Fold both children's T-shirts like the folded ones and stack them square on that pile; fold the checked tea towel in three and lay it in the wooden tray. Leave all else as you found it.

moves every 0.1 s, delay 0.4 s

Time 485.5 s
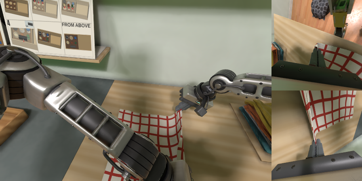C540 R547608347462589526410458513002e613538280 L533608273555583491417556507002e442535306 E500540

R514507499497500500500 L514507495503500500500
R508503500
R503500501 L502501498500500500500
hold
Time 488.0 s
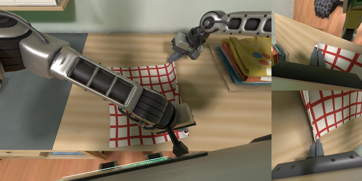C558 R539609357459591510409459498002e605533300 L540607282558581503419558493002e443537300 E490558

hold
R500499502501501500518 L501499497500501499516
R501499502 L503500497499501498500
R503499502 L505501497498502497500
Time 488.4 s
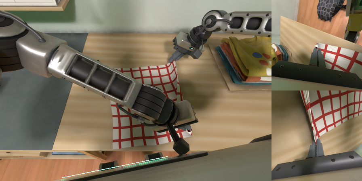C558 R540609357457590509410457499002e606533300 L542604282562578500422562492002e442537300 E490558

R504500501 L507502499497502496500
R505501500 L509502498496501496500
R506500500 L510502498496501495500
R507500501 L509502498496502495500
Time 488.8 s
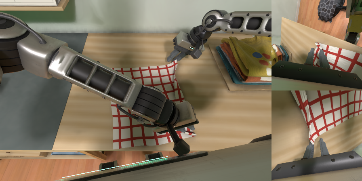C558 R540608358458590510409458499020e606533300 L542604281564577499423563492018e442538300 E490558

R507500501 L508501498496502496500
R507500501 L508499499497501496500
R507499501501500500500 L507499499497501497500
R507498500 L507500499497501498500e507495501
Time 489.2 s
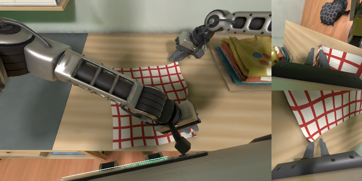C558 R542608358457590510410457499020e607533299 L546605280569572493427568490018e442540299 E490558

R508496500 L507500499498501498500e508494501
R508495501 L507499499498501498500e506495501
R508495501 L506499499498501498500e505495501
R508495500 L505499498497501498500e507497500
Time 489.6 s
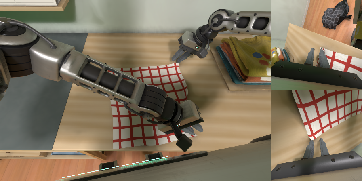C558 R545608358457590511410457499020e608533298 L549605280572569488430571487018e444541299 E490558

R506494500 L504500499e506497500
R504496500 L503500499499500499500
R503498500 L502500500
hold
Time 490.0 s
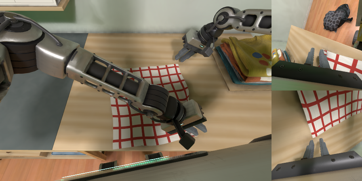C558 R549607359457590511410457499020e609533296 L552605279574566485432572486018e447539299 E490558

hold
hold
R501496500498504500514 L496491501501499502516
R502491499496508499500 L492482504502497504500
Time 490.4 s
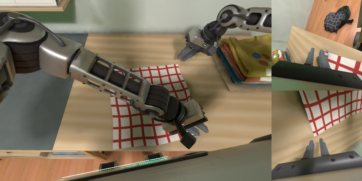C558 R551605359457590511410457499020e610532295 L553605279574565484433573485018e449538299 E490558

R503486498494511498500 L487474508503494506500
R504485497493514498500 L482471510504492507500
R504486496493515498500 L477474512503491508500
R503489496494515498500 L474480514501490508500
R502490496494515499500 L469484516498488508500
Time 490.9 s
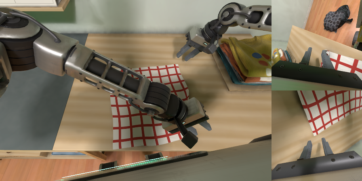C558 R551604358458590511409458505034e611531295 L552602280573567486432571485034e447536300 E490558

R502491495495515500500 L463486517497486507500e471477496
R502491495495514500500 L458488519496486507500
R502492495495514500500 L455489521495486507500
R502493495495515499500 L453490522495486507500
